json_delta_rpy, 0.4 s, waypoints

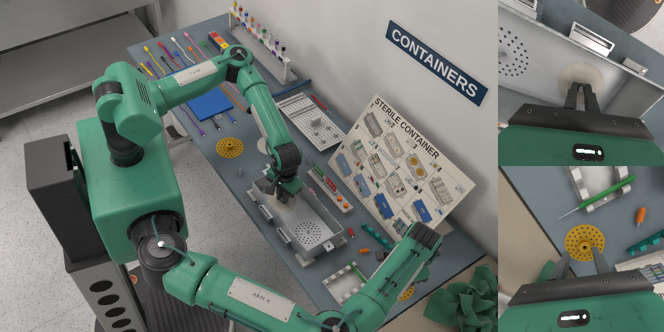R 686 -384 60, 1 -1 -100, 6 100 -1, 44. L 489 7 20, 0 0 -100, -46 89 0, 14. Base. Camera 83 -794 1274, 21 60 -77, 94 -34 0

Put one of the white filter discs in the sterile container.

{"right": {"position": {"x": 0.1, "y": 0.1, "z": -0.1}}, "left": {"position": {"x": 0.0, "y": -0.6, "z": -0.8}, "rotation": {"roll": 0.5, "pitch": -0.1, "yaw": 0.0}, "grip": 0.24}, "base": {"forward": 0.0, "left": -0.2, "turn_left": 0.0}}
